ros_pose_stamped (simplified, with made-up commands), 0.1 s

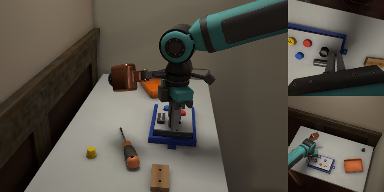R 697 37 52, 0 0 -100, -64 77 0, 7. Camera 498 747 470, 34 -84 -42, -92 -39 3
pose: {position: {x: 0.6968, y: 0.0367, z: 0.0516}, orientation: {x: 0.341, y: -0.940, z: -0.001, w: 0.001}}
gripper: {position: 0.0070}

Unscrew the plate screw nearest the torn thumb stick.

pose: {position: {x: 0.6957, y: 0.0358, z: 0.0514}, orientation: {x: 0.598, y: -0.802, z: -0.001, w: 0.001}}
gripper: {position: 0.0001}
